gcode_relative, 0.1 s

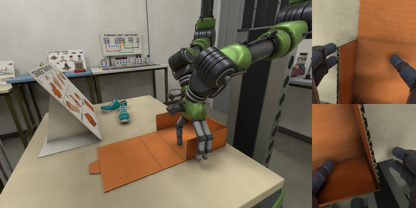R 393 -42 806, -12 -9 -99, -35 -93 12, 92, tips 0 -57 144, 12 52 147, -12 51 147. L 542 96 808, 19 13 -97, -17 -97 -16, 85, tips 0 51 146, 12 -51 147, -12 -51 147. Base. Camera 843 359 1086, -55 -77 -34, -80 59 -5

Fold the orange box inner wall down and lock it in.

T1 G91 G1 X-0.3 Y0.5 Z-0.6 A0.0 B0.0 C0.0 S75.1
T2 G91 G1 X-0.3 Y0.3 Z0.2 A0.0 B0.0 C0.0 S90.9
